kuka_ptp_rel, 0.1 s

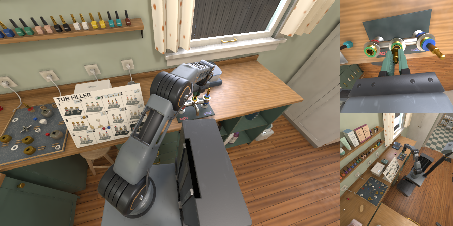R joints 126 49 66 9 59 -52, -278 -499 166, 4 -17 -99, -98 -20 -1, 14. Torso joints 579. Base. Head -95 52. Camera -67 91 739, -5 -61 -79, -100 9 0

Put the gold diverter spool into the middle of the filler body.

PTP_REL {A1 -0.03, A2 0.05, A3 0.24, A4 -0.04, A5 -0.37, A6 0.50}
GRIP(0.1)
